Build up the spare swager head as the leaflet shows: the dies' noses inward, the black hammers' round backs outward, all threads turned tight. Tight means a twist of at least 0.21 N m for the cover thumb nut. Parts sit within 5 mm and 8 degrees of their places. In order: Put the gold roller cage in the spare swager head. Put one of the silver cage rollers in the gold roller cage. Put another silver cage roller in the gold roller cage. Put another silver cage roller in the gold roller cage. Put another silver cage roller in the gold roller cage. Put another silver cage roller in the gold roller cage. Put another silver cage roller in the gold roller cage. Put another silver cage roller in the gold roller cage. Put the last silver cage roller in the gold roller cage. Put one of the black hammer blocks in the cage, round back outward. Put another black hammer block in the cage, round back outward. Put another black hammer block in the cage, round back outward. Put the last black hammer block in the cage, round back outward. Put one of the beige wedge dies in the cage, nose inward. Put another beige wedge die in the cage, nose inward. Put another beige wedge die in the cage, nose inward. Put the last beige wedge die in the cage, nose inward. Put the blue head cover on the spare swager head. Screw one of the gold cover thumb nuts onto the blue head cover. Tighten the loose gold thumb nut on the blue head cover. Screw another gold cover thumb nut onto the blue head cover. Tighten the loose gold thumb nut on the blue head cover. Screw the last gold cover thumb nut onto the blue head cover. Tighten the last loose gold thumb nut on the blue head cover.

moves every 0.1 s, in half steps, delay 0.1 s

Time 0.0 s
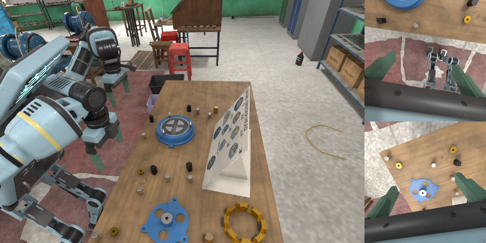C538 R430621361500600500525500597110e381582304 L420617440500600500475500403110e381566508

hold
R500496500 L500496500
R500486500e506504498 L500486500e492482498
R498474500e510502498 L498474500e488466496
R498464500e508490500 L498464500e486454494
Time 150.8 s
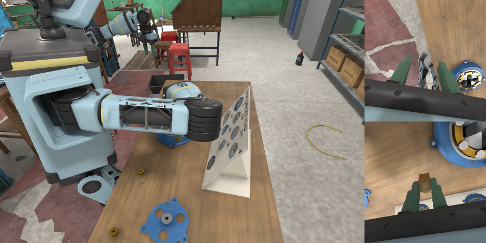C538 R480656423500600500528500596021e503579353 L439611555500600500580500439050e365578553

R469498616502492500500
R469502616502492500500
R471506608502492500500
R479518586502492500500
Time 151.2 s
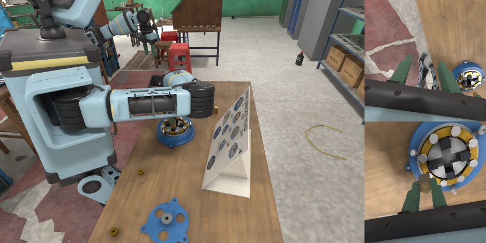C538 R474656449500600499522501598021e501582380 L439611555500600500580500439050e365578553

R486530554500492500500
R494530524500494500500
R500520506
R502510500
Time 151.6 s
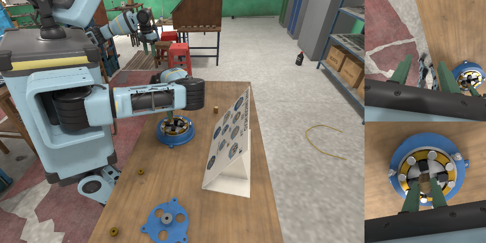C538 R470661462500600499517501599021e496586393 L438612555500600499580500439050e365578553

hold
hold
hold
R500502498
R500506498
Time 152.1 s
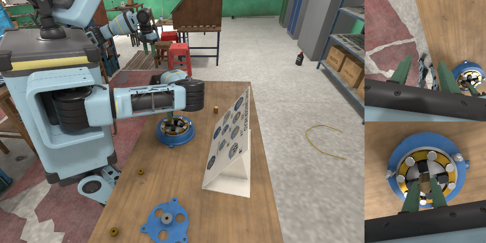C538 R470663462500600500517500599021e496587393 L439611555500600500580500439050e365578553

R500510500
R500510500
R500510500
R500510500
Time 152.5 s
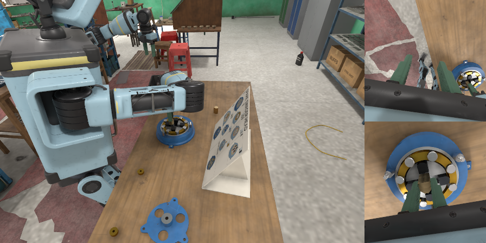C538 R470665462500600500517500599021e496588393 L439611555500600499580500439050e365578553

R500512500
R500512500
R500510500
R500510500
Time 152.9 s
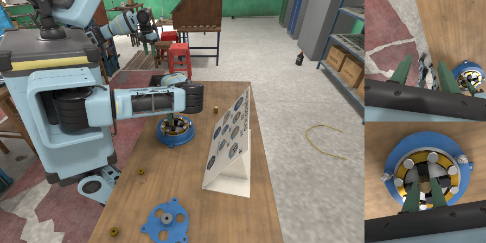C538 R470668462500600500517500599021e495590394 L439611555500600499580500439050e365578553

R500510500
R500510500
R500510500
R498510500
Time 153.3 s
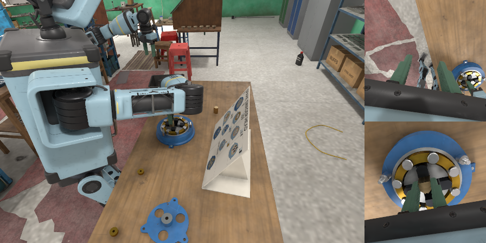C538 R471670462500600500517500599021e495591394 L439611555500600500580500439050e365578553

R498510500
R500510500
R500512500
R500510500
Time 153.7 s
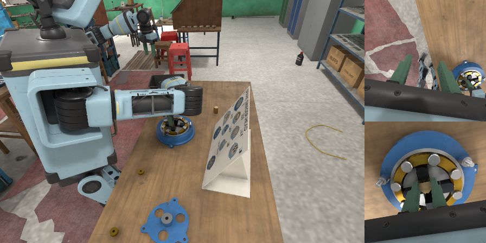C538 R470673462500600499517501599021e494593394 L439611555500600500580500439050e365578553

R500510500
R500508500
R500506500502498500510
R500502500502498500508
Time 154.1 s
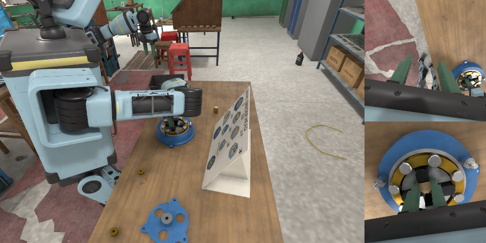C538 R470675462500600500516500599021e494594394 L439611555500600500580500439050e365578553

R500500500500500500500
hold
hold
hold
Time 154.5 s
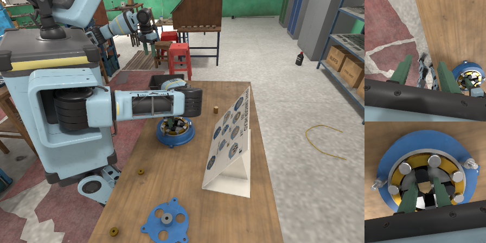C538 R470675462500600500516500599031e494594394 L438611555500600500580500439050e365578553

hold
hold
hold
R500476500500502500500
R502454494500508500500e510468494
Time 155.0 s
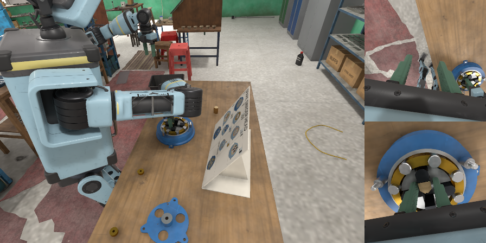C538 R470675462500600500516500599029e494594394 L439612555500600499580500439050e365578553

R510448476500536500500
R518458452500564500513
R523474436500576500500
R525488428500578502500
